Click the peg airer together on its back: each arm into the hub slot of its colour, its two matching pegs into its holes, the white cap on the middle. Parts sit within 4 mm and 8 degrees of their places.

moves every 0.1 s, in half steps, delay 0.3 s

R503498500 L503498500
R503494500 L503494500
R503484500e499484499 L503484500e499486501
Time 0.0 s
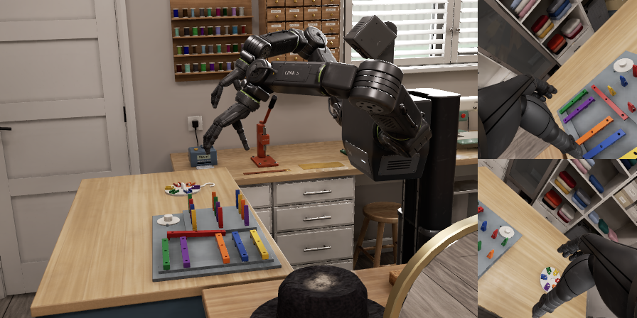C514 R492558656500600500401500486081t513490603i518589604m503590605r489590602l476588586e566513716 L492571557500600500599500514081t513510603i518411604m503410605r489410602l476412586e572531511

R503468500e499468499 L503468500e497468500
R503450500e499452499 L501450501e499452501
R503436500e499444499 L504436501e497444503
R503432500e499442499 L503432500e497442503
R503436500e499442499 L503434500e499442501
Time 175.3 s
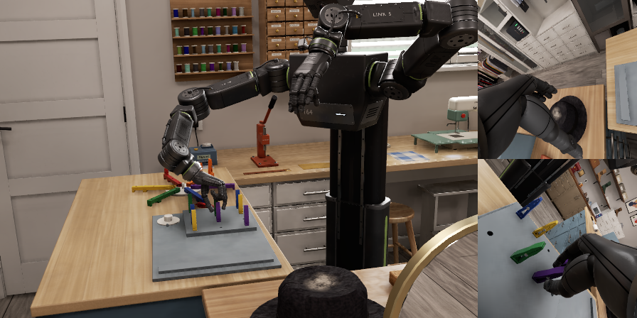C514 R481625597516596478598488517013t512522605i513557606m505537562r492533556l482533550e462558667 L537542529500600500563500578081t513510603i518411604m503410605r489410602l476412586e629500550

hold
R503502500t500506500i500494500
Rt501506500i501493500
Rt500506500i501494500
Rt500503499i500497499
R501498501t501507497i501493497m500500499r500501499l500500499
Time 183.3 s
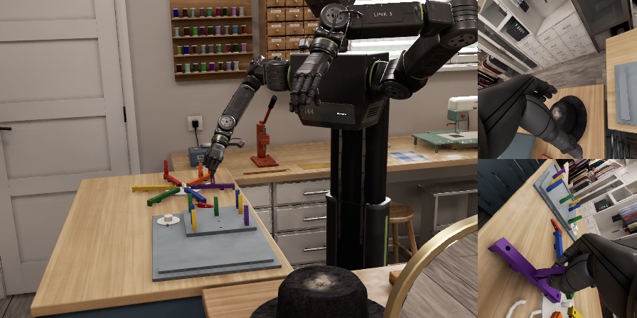C514 R472626689467594492492489401002t511529604i513548605m506539552r491536547l482536542e521538758 L538542529500600500563500578081t513510603i518411604m503410605r489410602l476412586e628500550

R500508503t502510497i501491497
R501502501t501503499i501497499
R501500501t500499500i500501500m500500501
R500498500t500499500i500501500m500501500
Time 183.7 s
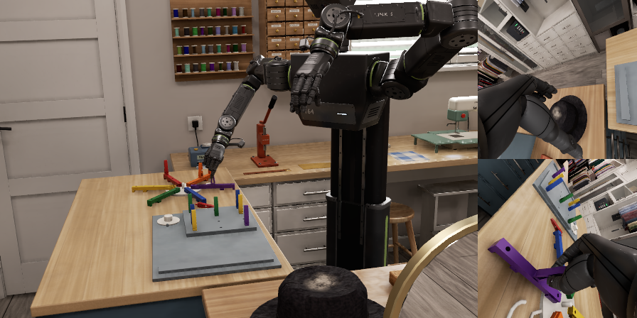C514 R472626689468594492492489401002t511529604i513548605m506539552r491536547l482536542e520538758 L538542529500600500563500578081t513510603i518411604m503410605r489410602l476412586e628500550

R501492501t500498500i499502500
R501480501t500498500
R501452501t501495500i500506500m500500501r500500501l500499501e504456498
R503430500i500506500m500497504r500497503l501497503e513440498
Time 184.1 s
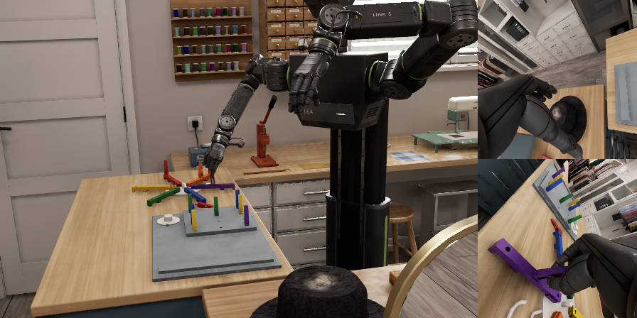C514 R472626689468594492492489401005t510527604i513550605m506540553r491536547l482536542e520537758 L537542530500600500563500578081t513510603i518411604m503410605r489410602l476412586e628500550

R505424494500496500500t502497500m500497507r500498505l500499503e515440498
R508434483500490500500m500498505r500499503l501499505
R515456460499478499500m500500502r500500502
R523476432500464497500m500500502r500500502l501499503
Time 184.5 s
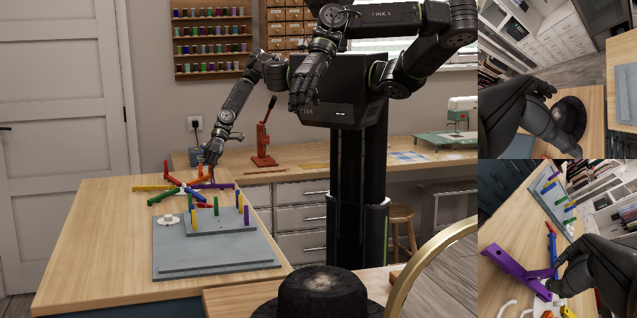C514 R472617689468594492492489401012t511522604i513556605m506537556r491534550l482533545e521529758 L537542530500600500563500578081t513510603i518411604m503410605r489410602l476412586e628500550

R533490398498446496500l500499502
R540496369500430494500r500500502
R544498349500420494500m500500502r500500502l500500501
R549500340503414494500
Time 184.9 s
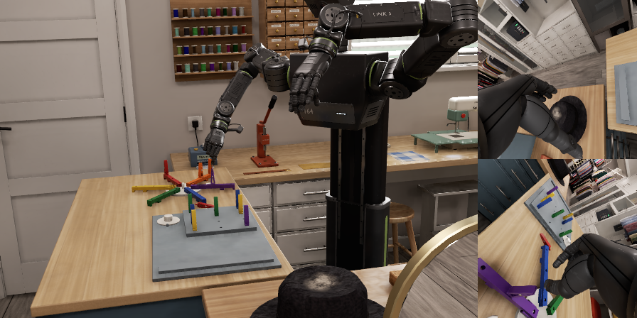C514 R475612680471595487508489401012t512522604i513557605m506537560r491534553l482533549e515526756 L538542530500600500563500578081t513510603i518411604m503410605r489410602l476412586e628500550

R553500336503414494500
R555498334503412494500r500500501
R553496333501412496500
R553496333503412494500
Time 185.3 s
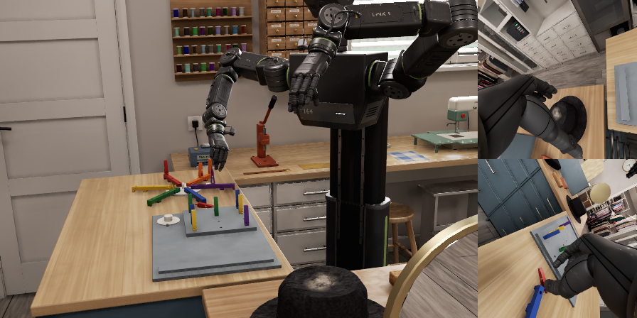C514 R481612658481596479545489411012t512522604i513557605m506537562r491534555l482533550e495529748 L537542530500600500563500578081t513510603i518411604m503410605r489410602l476412586e628500550

R553496333504412496500
R555496331504414496500
R555496331503414497500e443550261
R555496334503414497500
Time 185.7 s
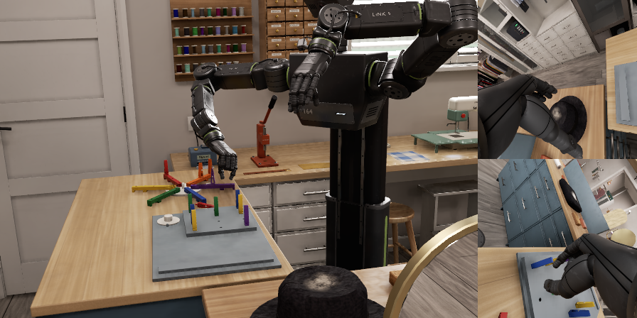C514 R489612628498597475584488447012t512522604i513557605m506537562r491533555l482533550e466544718 L537542530500600500563500578081t513510603i518411604m503410605r489410602l476412586e629500550

R553496346504420498500
R548498366503430500500
R538506397503448500500
R526514432501464501500
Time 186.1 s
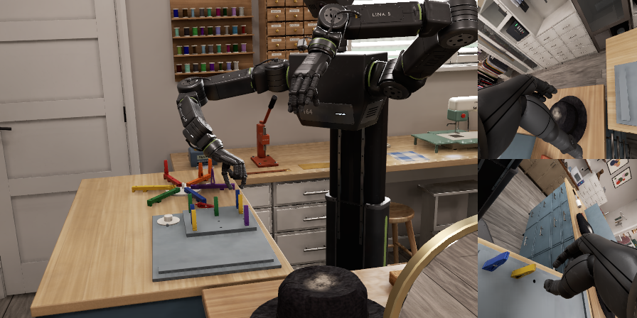C514 R497612602511597480599487491012t512522604i513557605m506537562r491533555l482533550e459552680 L537542529500600500563500578081t513510603i518411604m503410605r489410602l476412586e629500550

R515520465
R506520487499492501500
hold
hold
